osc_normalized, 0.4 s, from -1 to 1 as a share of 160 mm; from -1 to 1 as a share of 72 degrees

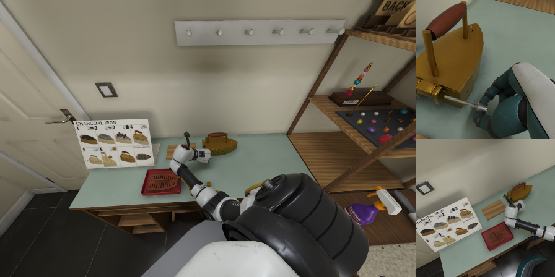R 468 -385 71, 38 -30 -87, -61 -79 0, 5, tips 15 33 124, 16 61 125, 6 45 63, -10 43 56, -22 42 51. Base. Camera 52 -56 762, 53 -46 -72, -66 -75 0

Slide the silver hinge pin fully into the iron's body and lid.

[0.010, -0.011, 0.009, -0.004, -0.005, 0.000, 1.00, 0.000, 0.000, 0.000, -0.003, 0.006, 0.005, 0.000, 0.000, 0.007, 0.001, 0.002, 0.007, 0.000, 0.000, 0.000, 0.000, 0.000, 0.000]
